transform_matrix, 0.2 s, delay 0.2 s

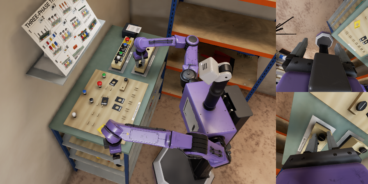R 305 -564 89, 0 0 -100, 98 19 0, 33. L 564 160 320, 0 0 -100, 0 -100 0, 94. Base. Camera 568 611 1397, -13 -58 -81, -98 18 3
right matrix: -0.192 0.981 0.004 0.305 0.981 0.192 0.002 -0.564 0.001 0.005 -1.000 0.089; gripper: 0.033
left matrix: 1.000 0.000 0.000 0.564 0.000 -1.000 0.000 0.160 0.000 0.000 -1.000 0.320; gripper: 0.094
base: 0.000 0.000 0.000

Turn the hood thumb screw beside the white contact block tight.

right matrix: -0.948 0.318 -0.001 0.304 0.318 0.948 -0.002 -0.564 0.000 -0.002 -1.000 0.089
base: 0.000 0.000 -0.001
